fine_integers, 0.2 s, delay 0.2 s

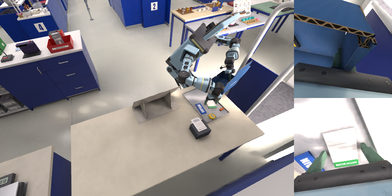R 463 -547 18, 0 0 -100, 77 64 -1, 95. L 532 -125 31, 41 -14 -90, 32 95 0, 9. Base. Camera 455 -1521 1065, -40 51 -76, 82 57 -5
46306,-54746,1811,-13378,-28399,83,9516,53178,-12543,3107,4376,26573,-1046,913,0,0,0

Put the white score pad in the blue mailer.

46310,-54743,1907,-13382,-28408,71,9016,53192,-12551,3121,4358,26563,-1101,658,3,2,0
